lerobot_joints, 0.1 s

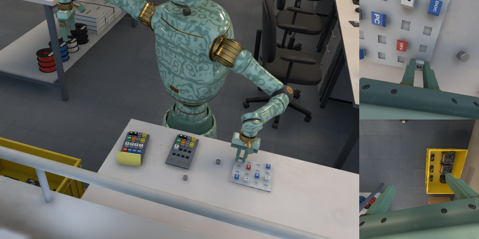R joints 145 75 -113 102 -126 134 -153, 443 -438 1054, 0 0 -100, 76 65 0, 110. L joints -34 44 43 126 99 -119 -112, 252 491 767, 2 -2 -100, 46 -89 2, 17. Torso joints 237. Base. Camera 1208 927 1817, -59 -49 -65, -68 73 7
{"right_j1.pos": 144.8, "right_j2.pos": 75.1, "right_j3.pos": -112.8, "right_j4.pos": 102.0, "right_j5.pos": -125.5, "right_j6.pos": 133.9, "right_j7.pos": -153.1, "right_grip.pos": 100, "left_j1.pos": -33.6, "left_j2.pos": 43.9, "left_j3.pos": 42.8, "left_j4.pos": 125.9, "left_j5.pos": 99.5, "left_j6.pos": -118.9, "left_j7.pos": -112.0, "left_grip.pos": 16, "t1.pos": 236.7, "forward.pos": 0.0, "left.pos": 0.0, "turn_left.pos": 0.0}

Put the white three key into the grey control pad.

{"right_j1.pos": 144.8, "right_j2.pos": 75.1, "right_j3.pos": -112.8, "right_j4.pos": 102.0, "right_j5.pos": -125.5, "right_j6.pos": 133.9, "right_j7.pos": -153.1, "right_grip.pos": 100, "left_j1.pos": -34.5, "left_j2.pos": 44.5, "left_j3.pos": 43.9, "left_j4.pos": 126.6, "left_j5.pos": 100.6, "left_j6.pos": -119.2, "left_j7.pos": -111.2, "left_grip.pos": 0, "t1.pos": 236.8, "forward.pos": 0.1, "left.pos": -0.2, "turn_left.pos": 0.0}
